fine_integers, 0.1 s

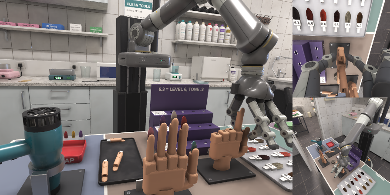R 706 81 134, 8 -2 -100, 97 -22 8, 30, tips 0 -27 176, 30 117 163, 0 26 178, -30 116 164. Camera 998 -436 342, -86 45 -22, 45 89 5
70582,8142,13369,24023,19201,693,2976,0,-2698,17567,3034,11697,16311,0,2609,17791,-3034,11629,16408

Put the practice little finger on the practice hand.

70594,8151,13954,24026,19200,693,3070,0,-2728,17530,3034,12397,15711,0,2615,17845,-3034,12429,15708
